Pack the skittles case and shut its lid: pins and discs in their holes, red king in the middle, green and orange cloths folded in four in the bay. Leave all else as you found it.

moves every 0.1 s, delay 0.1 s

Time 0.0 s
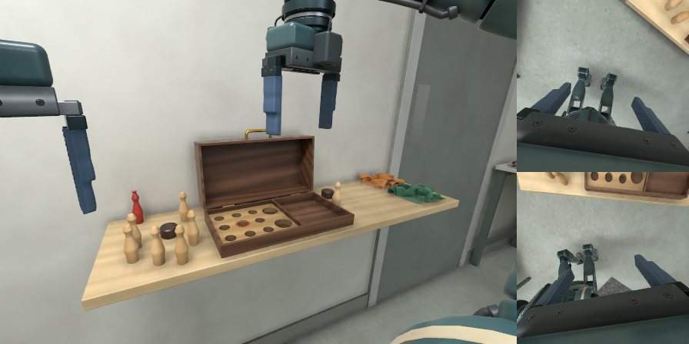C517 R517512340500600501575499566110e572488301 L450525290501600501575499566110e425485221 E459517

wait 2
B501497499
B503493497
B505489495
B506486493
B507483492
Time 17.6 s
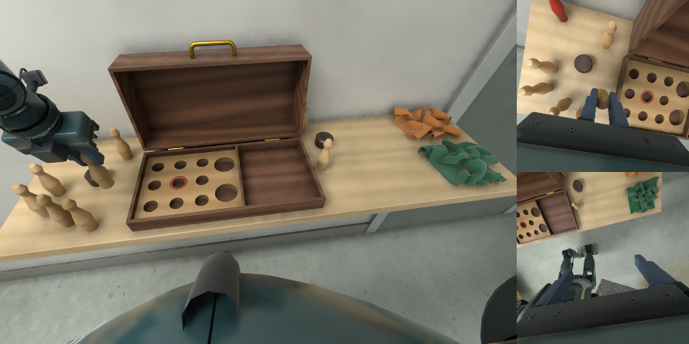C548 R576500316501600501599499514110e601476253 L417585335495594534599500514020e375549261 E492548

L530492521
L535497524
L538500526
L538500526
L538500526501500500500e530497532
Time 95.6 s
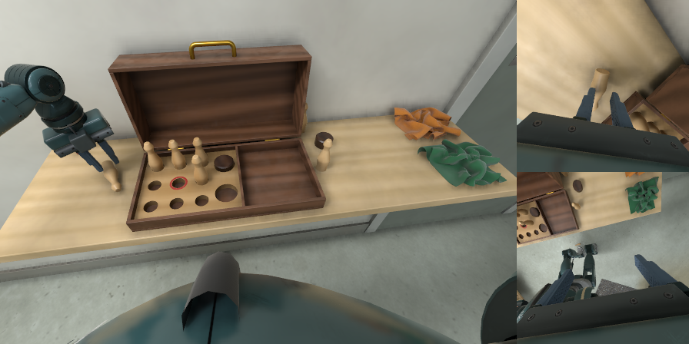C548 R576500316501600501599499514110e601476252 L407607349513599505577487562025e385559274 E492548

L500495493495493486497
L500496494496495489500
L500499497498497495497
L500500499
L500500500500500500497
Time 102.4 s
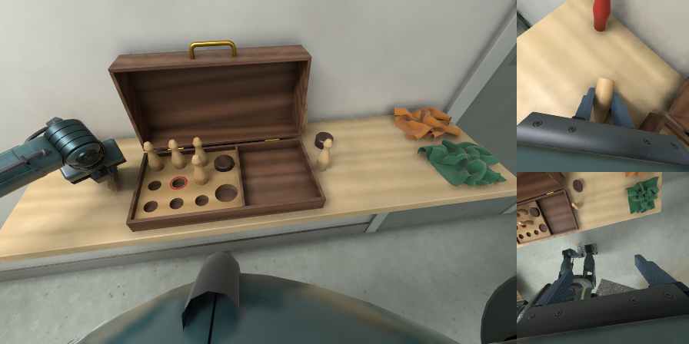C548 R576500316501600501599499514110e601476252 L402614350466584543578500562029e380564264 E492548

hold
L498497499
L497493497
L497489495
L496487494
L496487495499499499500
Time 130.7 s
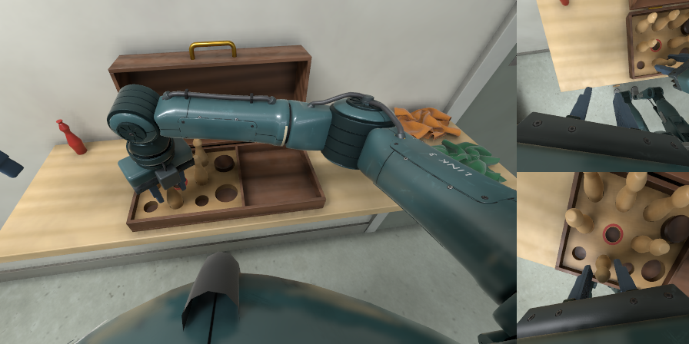C548 R455598326489598514578500562040e535552316 L403568310504598517598500480039e368546242 E492548

R503468501
R507472503500499500500
R520481507499494500500e518490506
R533491511499489499500e534496508
R542497513499486499500e542499508
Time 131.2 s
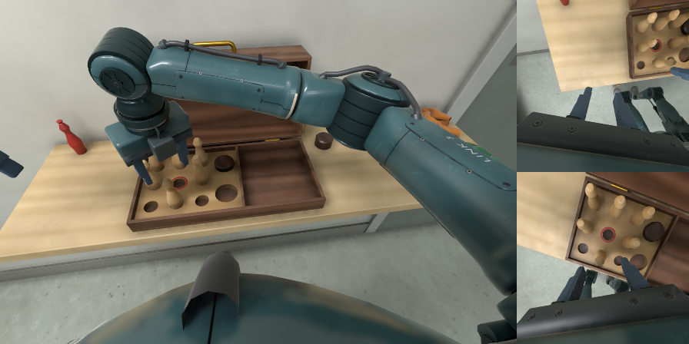C548 R461585328488599513575500567064e542547319 L403568310504598517598500480039e368546242 E492548

R544500514499486499500
R544500514499486499500
R544500514499486499500
R544500514499486499500
R545501514499485499500
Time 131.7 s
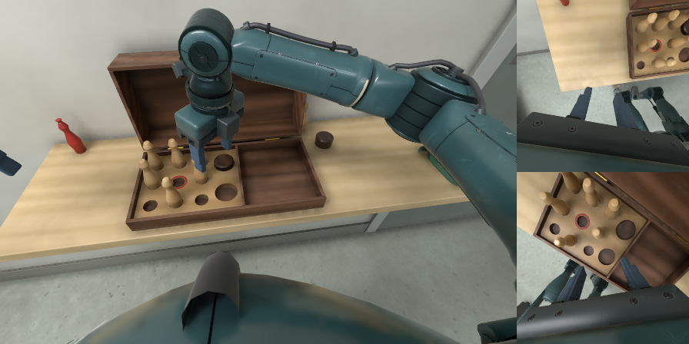C548 R484583336487599509555500584064e565547320 L403567310504598517598500480039e368546243 E492548

R545501514499485499500
R544501514499486499500
R544500515499486500500
R544500515499486500500e533497489
R543502517500486499500e531496488
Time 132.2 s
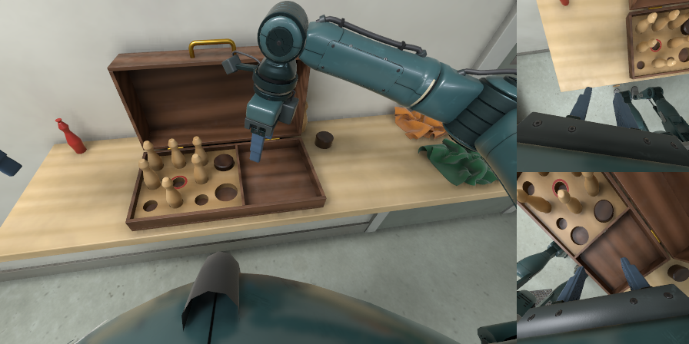C548 R508583343486599504531500595064e585548315 L403567310504598517598500480039e368546242 E492548

R542503519500487499500
R540505522500488499500
R539505525500489499500
R538506527500489498500
R538507527500489498500
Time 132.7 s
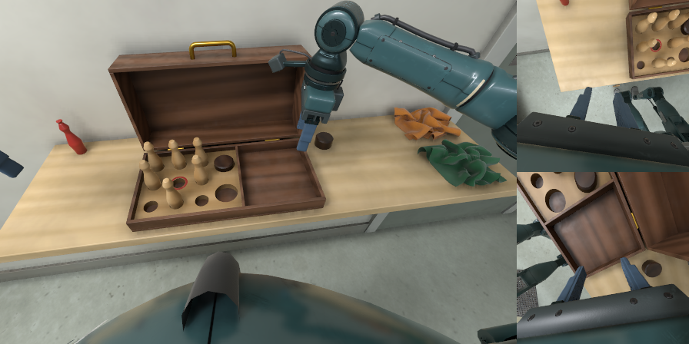C548 R529586354487599501509500600064e595548310 L403568310504598517598500480039e368546242 E492548

R538507527500489499500
R537507527500489499500
R533509527500489499500
R527511527500490499500
R517514525501494499500
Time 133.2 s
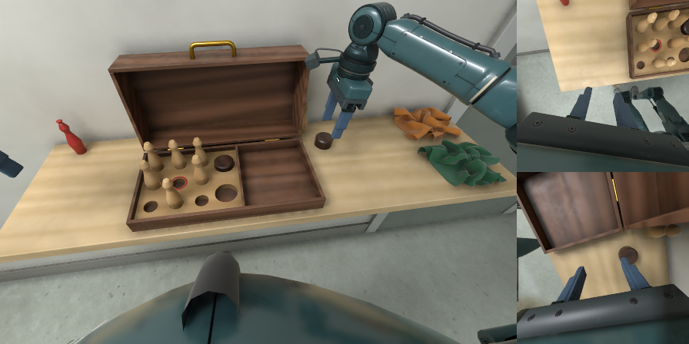C548 R548590369489599498489501599064e596548310 L403568310504598517598500480039e368546242 E492548

R507515522
R500517520
R497519520
R496517516
R497512512
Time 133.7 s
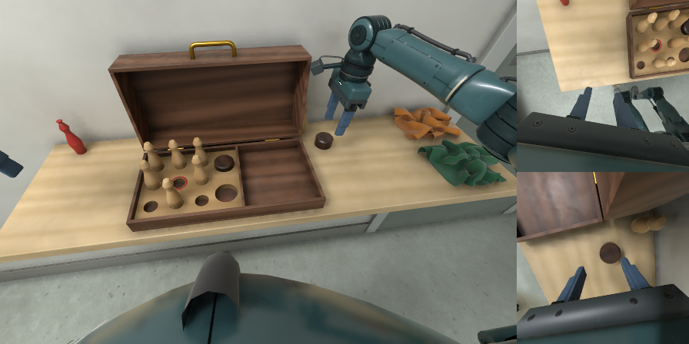C548 R550599380489599498486500599064e587551314 L403568310504598517598500480039e368546242 E492548

R499505506
hold
hold
R499504501
R499509501
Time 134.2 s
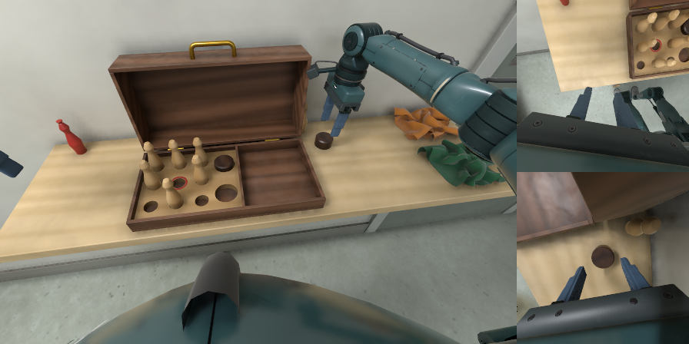C548 R550602382490599499486500599064e585551314 L403568310504598517598500480039e368546242 E492548

R498515501
R498518501e496504502
R498520501
R499519502500499500500
R499516501
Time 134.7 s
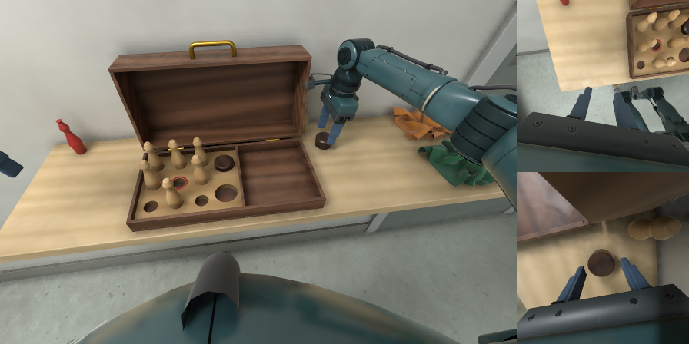C548 R549611383490599498485500599064e583554315 L403568310504598517598500480039e368546242 E492548

R499511501
R499506501
R500502500
hold
R501500500500500500495
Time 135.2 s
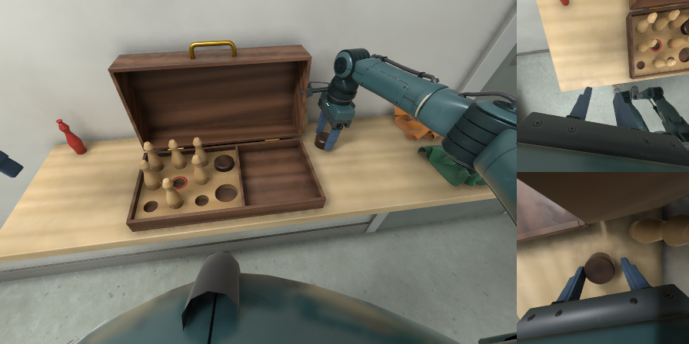C548 R549614383490599498485500599064e582556315 L403568310504598517598500480039e368546242 E492548

R500500500
R500500500500500500495
R500500500500500500495
R500500500500500500495
R500500500500500500495
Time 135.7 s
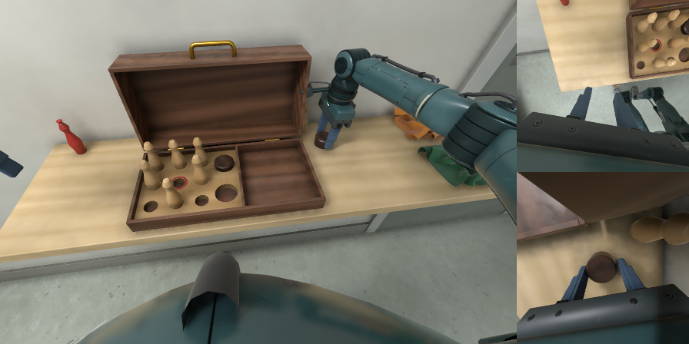C548 R549614383490599498485500599050e582556315 L403568310504598517598500480039e368546242 E492548

R500500500500500500495
hold
R500500500500500500495
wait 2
R500494499
R500487498
R500479497
R500475495
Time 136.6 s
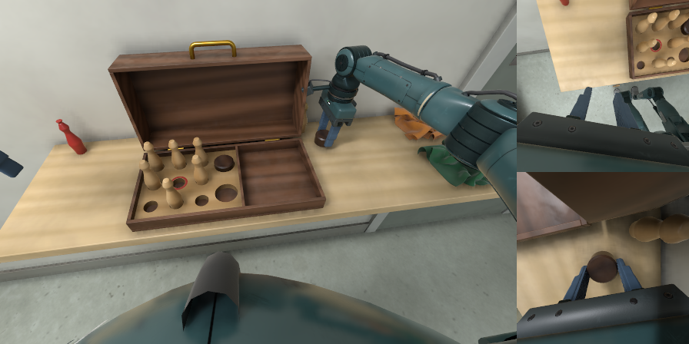C548 R549611383490599498485500599049e584554314 L403568310504598517598500480039e368546242 E492548

R499475493
R497479490
R491486483
R484491475
R480496470e514501493
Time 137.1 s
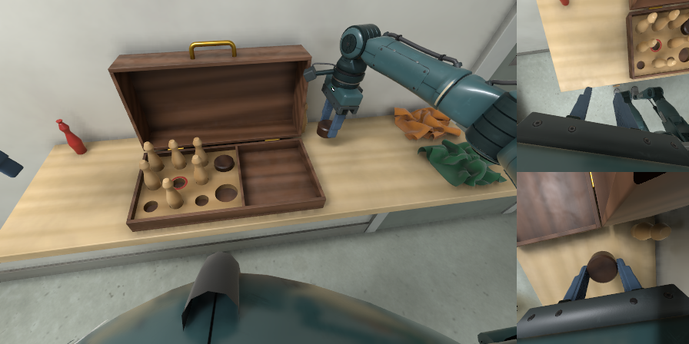C548 R546600376490599499485500599049e590552312 L403568310504598517598500480039e368546242 E492548

R478499468e512501494
R477501468e508501496
R476501470e504504497
R474500473e499503500
R472500474
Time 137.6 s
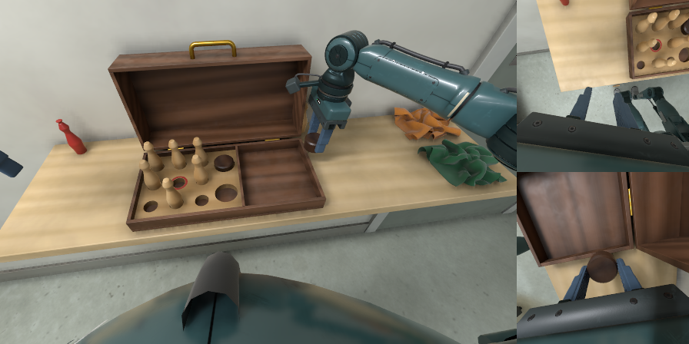C548 R534600360490599499485500599049e593553310 L403568310504598517598500480039e368546242 E492548

R470499477
R468499479
R466500481
R465500482
R465500483
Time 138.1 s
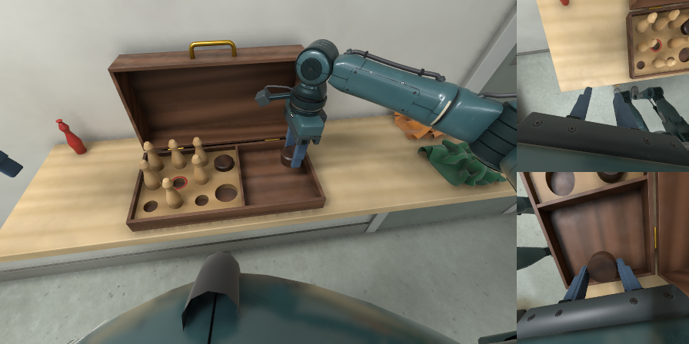C548 R517599349490599498485500599049e586554313 L403568310504598517598500480039e368546242 E492548

R464500484
R464500484
R464500484
R464500484
R464500484e472498506
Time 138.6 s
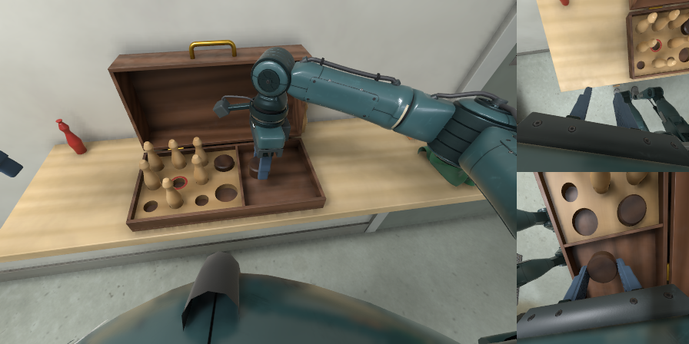C548 R498600340490599498485500599049e572556317 L403568310504598517598500480039e368546242 E492548

R465501485
R468502486
R480507490
R491511496
R498512499
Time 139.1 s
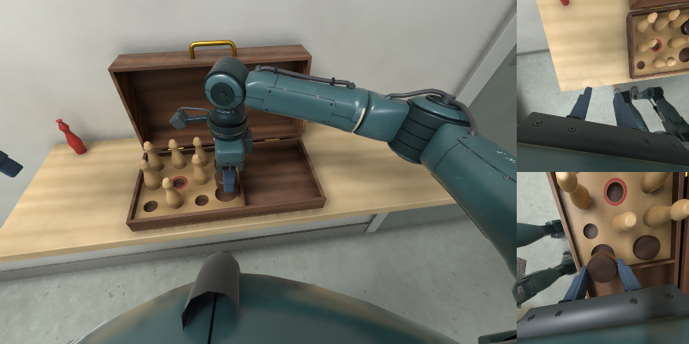C548 R484602334490599498485500599049e561557318 L403568310504598517598500480039e368546242 E492548

R500509500
R500505500
hold
hold
hold
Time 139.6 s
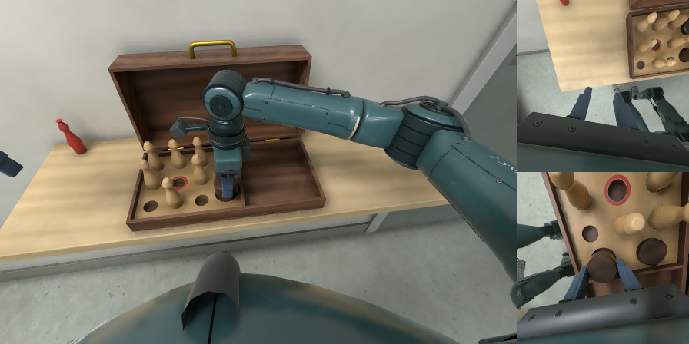C548 R483605334489599498485501599049e561558318 L403568310504598517598500480039e368546242 E492548

R500504501
R500507501
R500508501
R500507501
R500507500
R500506500
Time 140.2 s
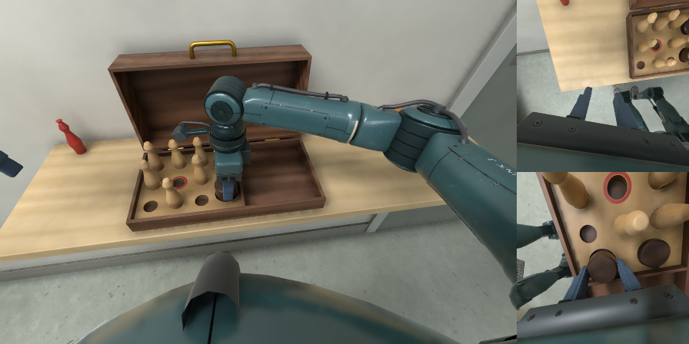C548 R483608334490599498485501599049e561559318 L403568310504598517598500480039e368546242 E492548

R500505500
R500505500
hold
R500501500501500500510
R500500500
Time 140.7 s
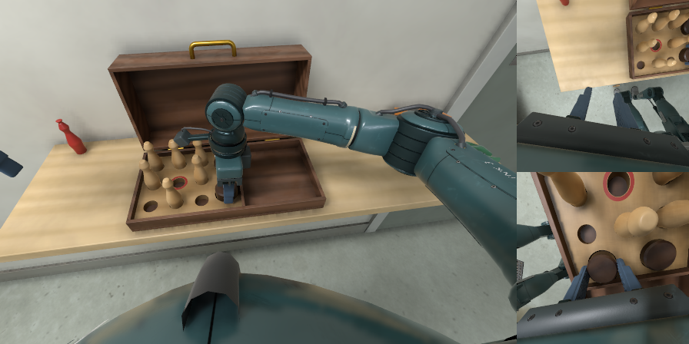C548 R483611334489599498485500599049e561561317 L403568310504598517598500480039e368546242 E492548

hold
hold
hold
hold
R500494500
R500487500
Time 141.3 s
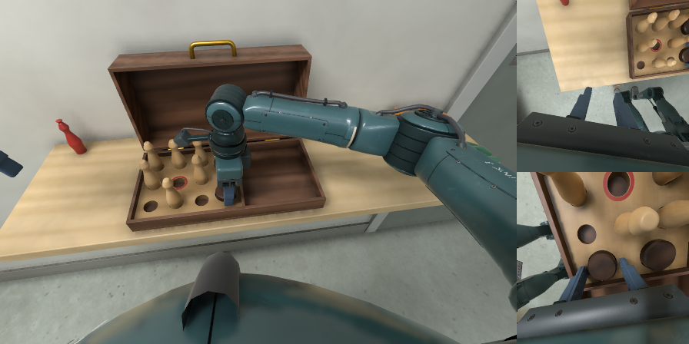C548 R483610334489599499485500599059e561561317 L403568310504598517598500480039e368546242 E492548

R500479500
R500475500
R502475501
R506477503500500500495
R517482508500501502500
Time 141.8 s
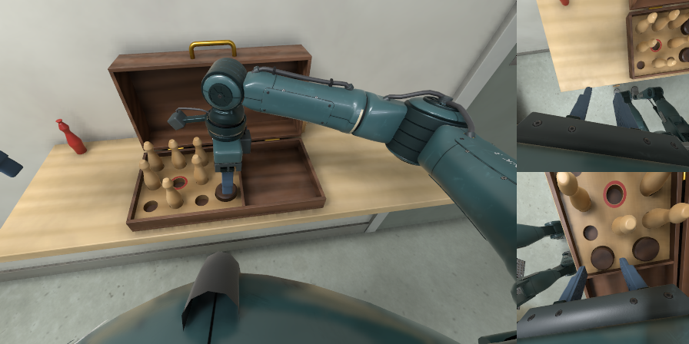C548 R484598335489599499485499599059e562555319 L403568310504598517598500480039e368546242 E492548

R527487513501501504500
R536493517501500505495
R539497518502500505500e542498491
R540498519502500505495
R540497518502500506500
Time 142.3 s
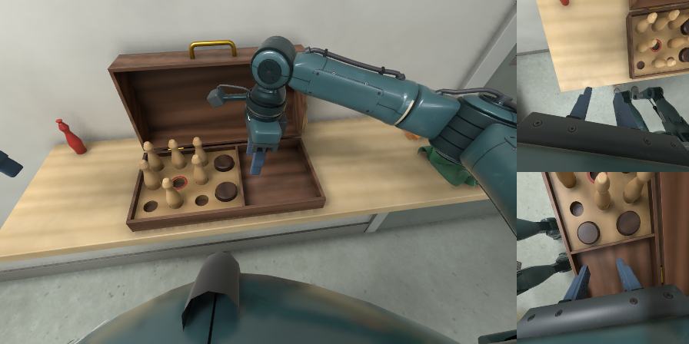C548 R502594343481598502486495599044e581554315 L403568310504598517598500480039e368546242 E492548

R540497519501500506500
R540497519502500505500
R540497519502501505500
R540498519502501505500
R539498520502500506497
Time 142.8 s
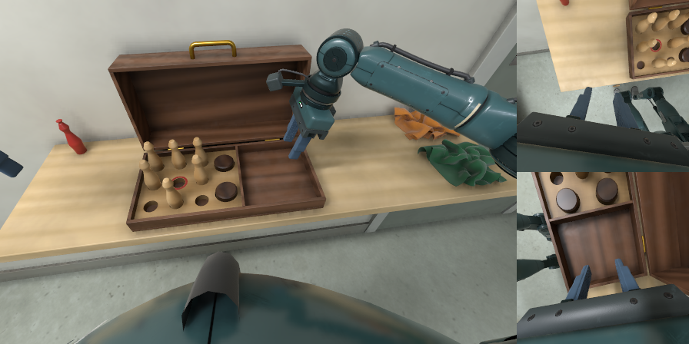C548 R524592353471596506488490599044e599555307 L403568310504598517598500480039e368546242 E492548

R537499522502500506497
R533500525502501506500
R529502529502502507500
R525504533503502509500
R521506537504503511500e501504498
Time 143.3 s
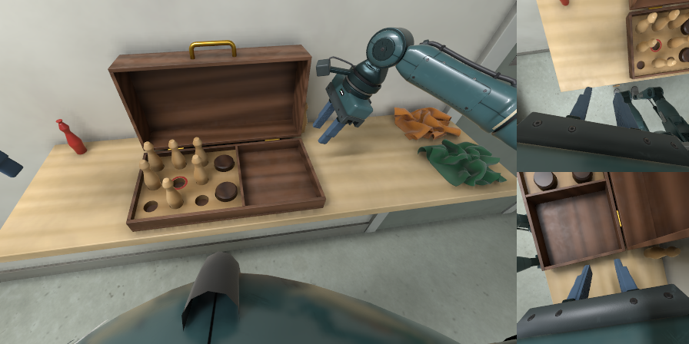C548 R541593367459591510491485598041e605556301 L403568310504598517598500480039e368546242 E492548

R517507540504503512500e494504504
R514507542504503512500
R512508543504503511500
R510508540504503510500
R503508530503502507500
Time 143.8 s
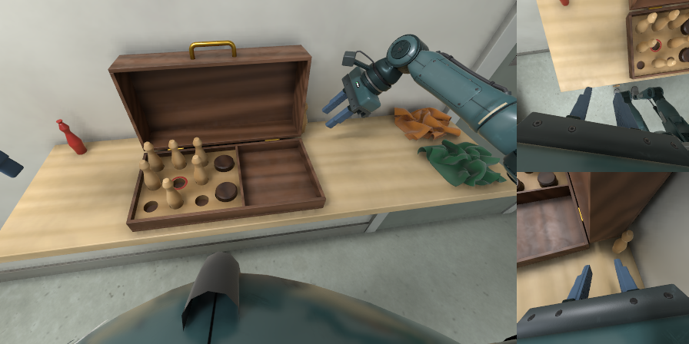C548 R548596386443580517499478598041e601558304 L403568310504598517598500480039e368546242 E492548

R496507519
R491506513
R490506511
R491505509
R493504506
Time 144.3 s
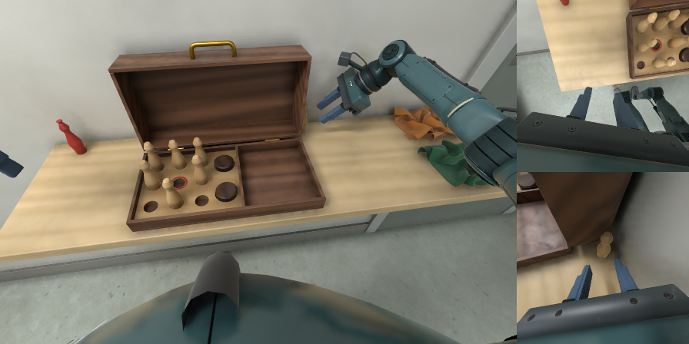C548 R545600396440577520501476597041e589559311 L403568310504598517598500480039e368546242 E492548

R496502503
hold
hold
hold
R497502501
R494504501
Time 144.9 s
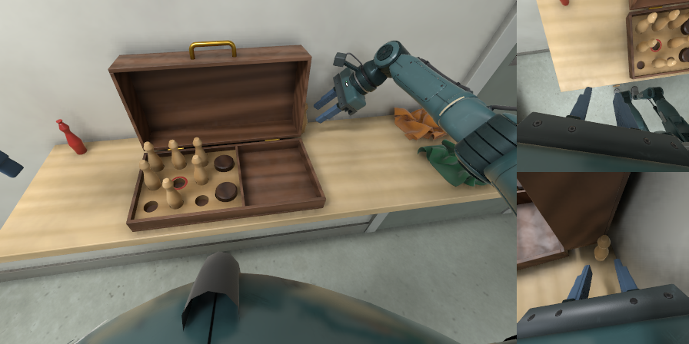C548 R544601397440578520501476597041e587559312 L403568310504598517598500480039e368546242 E492548

R490507502
R488509502
R487510502
R488509502
R490508503
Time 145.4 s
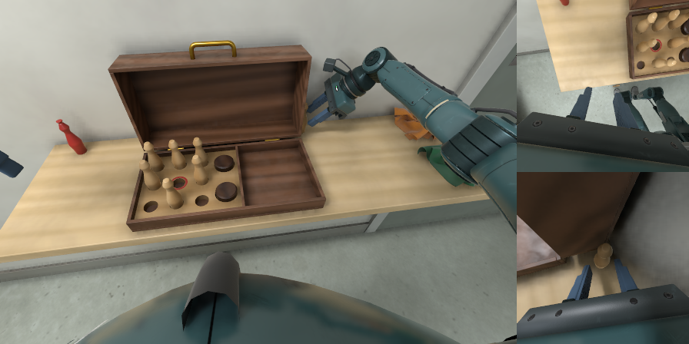C548 R538605398440578520501476597041e582561313 L403568310504598517598500480039e368546242 E492548

R491508502
R493508502
R493508502
R494506502
R495504501
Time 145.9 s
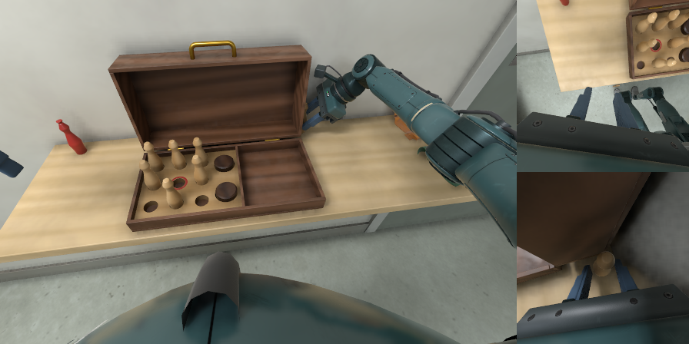C548 R534609399440578520501476597041e578562314 L403568310504598517598500480039e368546242 E492548

hold
hold
hold
R501500500500500500493
hold
R500500500500500500493
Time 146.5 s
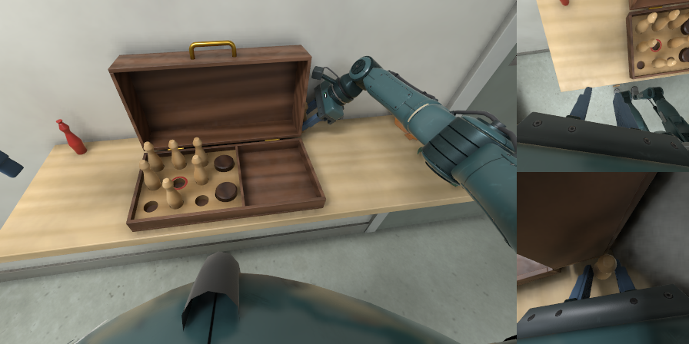C548 R533610399440578520501476597034e577562314 L403568310504598517598500480039e368546242 E492548

hold
R500500500500500500493
hold
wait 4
R501500500
R503498500
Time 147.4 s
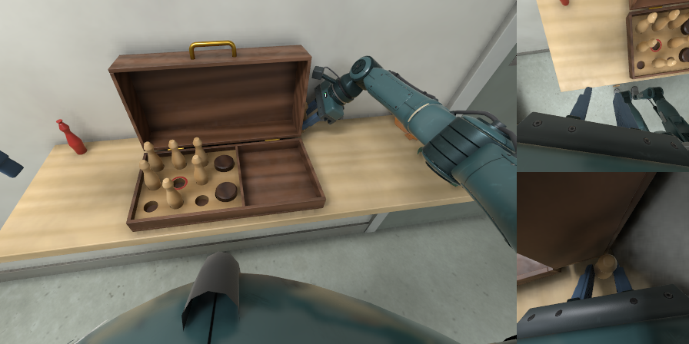C548 R533610399440578520501476597031e578562314 L403568310504598517598500480039e368546242 E492548

R507497498
R509495496
R513496492
R517498489
R520499487e526501489
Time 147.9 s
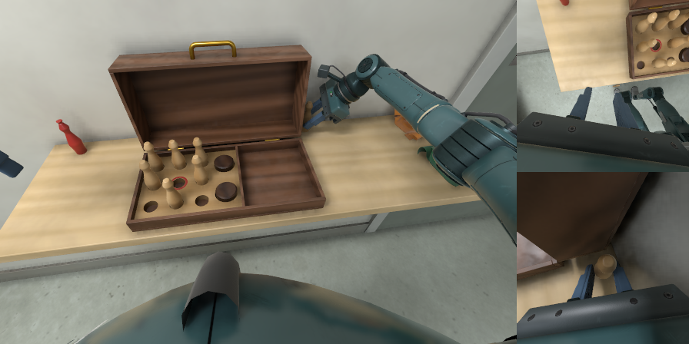C548 R538608397440578520501476597031e585563311 L403568310504598517598500480039e368546242 E492548

R519498487
R517498484
R515499482
R513499478499500501500
R510500474
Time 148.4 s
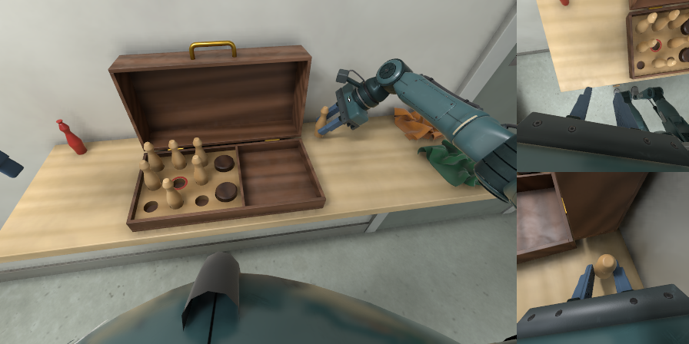C548 R548607389440578520501476597031e599564304 L403568310504598517598500480039e368546242 E492548

R509500472
R508499473
R507499478
R505499484
R502500492
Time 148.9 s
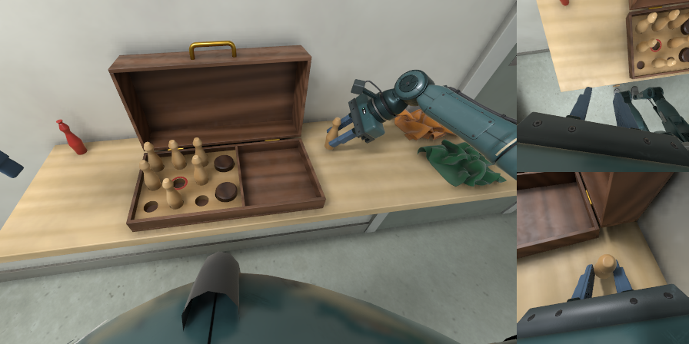C548 R552607376440578520501476597031e610565294 L403568310504598517598500480039e368546242 E492548

R501500497
hold
hold
R499495499
R498490497
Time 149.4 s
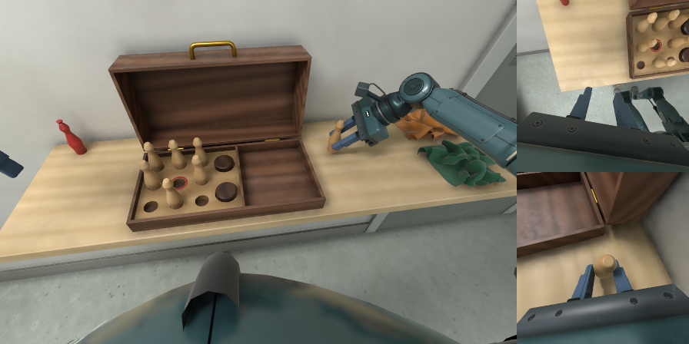C548 R552606374440577519501477597031e611565293 L403568310504598517598500480039e368546242 E492548

R497483494
R496480492
R493480491500501500500e508489496
R488484489500502500500
R480489486500506500500
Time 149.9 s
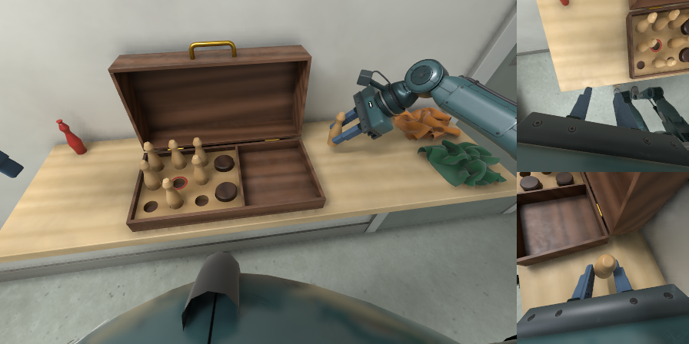C548 R549597370440578521503476597031e614560291 L403568310504598517598500480039e368546242 E492548

R473494483500510500500
R469498481500512500500
R467499481500512501500
R467500481500512501500
R467500481500512500500
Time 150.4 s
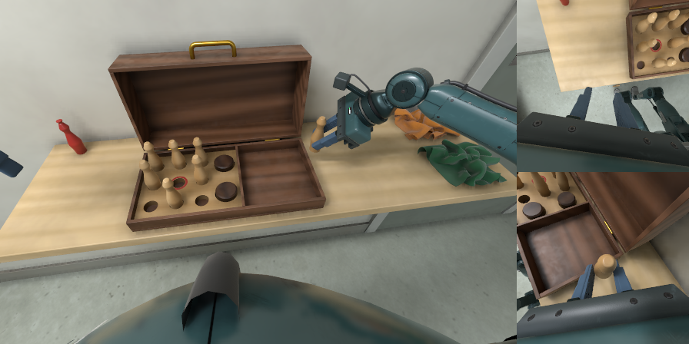C548 R533595360445577533522476594031e615560290 L403568310504598517598500480039e368546242 E492548

R467500481499512500500
R468499481499512500500
R468500481500512500500
R467500481500511500500
R467500482500511500500
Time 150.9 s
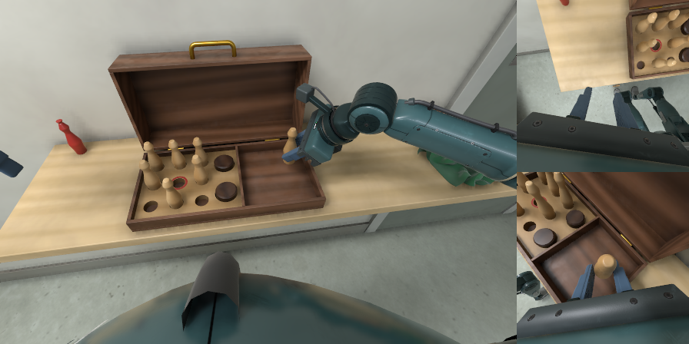C548 R515595350453577543542476588031e608565296 L403568310504598517598500480039e368546242 E492548

R467500483500510500500
R466499483500506500500
R464499482
R464500483e468506517
R464500484
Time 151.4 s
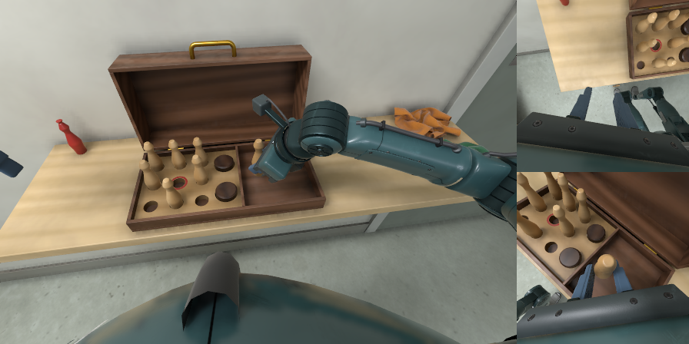C548 R497595341457577547550477584031e592571305 L403568310504598517598500480039e368546242 E492548

R464500484
R464500484
R464499484
R464500484
R465501485501500500500
